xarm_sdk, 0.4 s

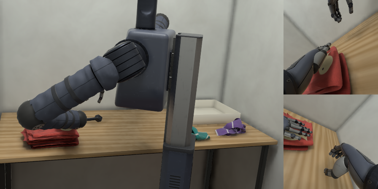R 350 -363 152, 9 0 -100, 100 0 9, 50, tips 15 14 124, 21 79 126, 4 79 125, -13 80 121, -27 82 109. L 403 -163 39, 30 -36 -88, -57 68 -47, 28, tips 56 -104 74, 27 -141 100, 5 -153 102, -17 -142 101, -40 -123 85. Base. Camera -155 1220 610, 16 -96 -24, -98 -18 7
right.set_servo_cartesian([350.4, -363.3, 152.3, 175.0, -0.3, 90.2])
right.set_gripper_position(442)
right.move_thumb(14.7, 14.3, 124.0)
right.move_index(20.8, 79.3, 125.5)
right.move_middle(4.1, 79.1, 125.4)
right.move_ring(-12.6, 80.1, 121.5)
right.move_little(-27.3, 81.6, 109.0)
left.set_servo_cartesian([402.6, -163.3, 39.4, -152.1, -0.1, -140.2])
left.set_gripper_position(248)
left.move_thumb(55.6, -104.0, 74.3)
left.move_index(26.7, -141.1, 100.0)
left.move_middle(4.8, -153.1, 102.4)
left.move_ring(-16.9, -142.2, 101.0)
left.move_little(-40.0, -122.6, 85.0)
base.move(0.0, 0.0, 0.0)

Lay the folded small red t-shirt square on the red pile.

right.set_servo_cartesian([350.2, -363.0, 152.3, 175.0, -0.3, 90.2])
right.set_gripper_position(440)
right.move_thumb(15.0, 15.0, 123.9)
right.move_index(20.8, 79.5, 125.8)
right.move_middle(4.1, 79.3, 125.5)
right.move_ring(-12.6, 80.3, 121.5)
right.move_little(-27.2, 81.6, 109.0)
left.set_servo_cartesian([401.7, -168.1, -2.4, -150.6, 0.1, -141.7])
left.move_thumb(55.2, -104.2, 74.0)
left.move_index(27.0, -143.9, 96.0)
left.move_middle(3.9, -152.5, 102.0)
left.move_ring(-17.2, -145.3, 96.6)
left.move_little(-39.3, -121.8, 85.8)
